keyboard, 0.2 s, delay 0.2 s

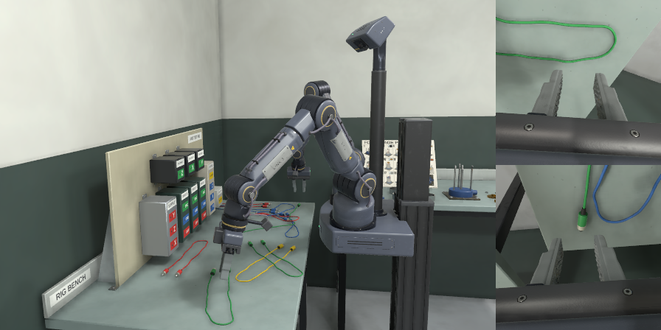R 251 474 2058, 8 93 35, -98 1 20, 34. L -72 456 1034, -22 97 -3, 10 0 -100, 34. Base. Camera 574, 0 16 99, 100 2 0

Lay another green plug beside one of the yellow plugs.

L> a11 r9 w55 q2 j1
